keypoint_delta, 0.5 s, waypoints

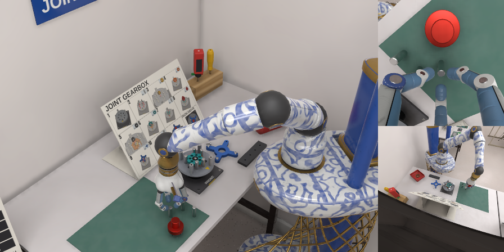R -66 1084 967, 0 100 0, -98 0 22, 22, tips 0 -20 147, 16 9 147, -17 10 147. Base. Camera 1148, 0 62 78, 100 0 0

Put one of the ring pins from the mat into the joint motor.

R500519499504500499495500501t500500500i500500500m500500500 B500500500
